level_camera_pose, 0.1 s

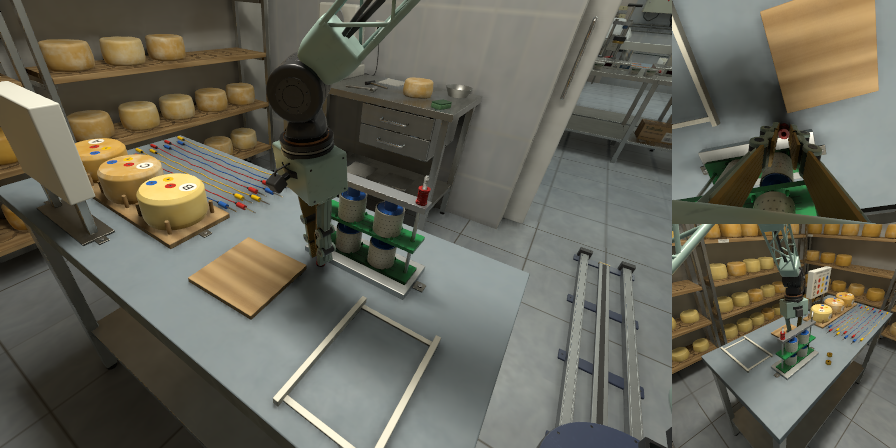R -8 455 565, 11 99 8, -57 0 82, 20. Base. Camera 496, 3 56 83, 100 -6 0
R498614391511599508443500582020 B500500500

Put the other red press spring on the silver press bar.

R498613391511599508443500582015
